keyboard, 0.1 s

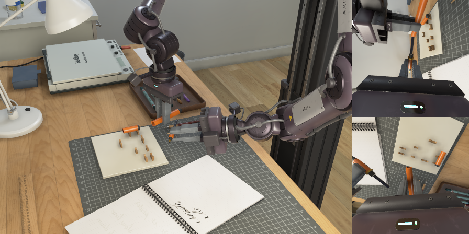R -35 578 911, -1 100 0, -68 0 73, 14. L 0 560 806, -96 23 18, 22 97 -4, 10. Base. Camera 1432, 0 53 85, 100 0 0

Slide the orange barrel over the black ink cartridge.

R> d13 r5 w5 q9 x14 L> x10
